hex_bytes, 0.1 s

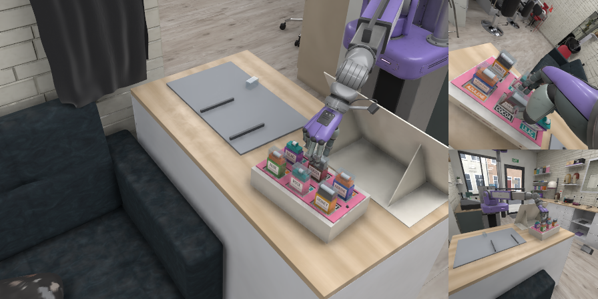R 268 845 947, 0 100 -1, -70 0 -72, 36, tips 14 22 122, 24 73 123, 6 73 123, -8 29 73, -18 30 65. Base. Camera 1869, 1 65 76, 100 -1 0

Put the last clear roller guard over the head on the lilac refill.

7F28017E98008008009DB80080080080080080080080080080080181A800800800800800800
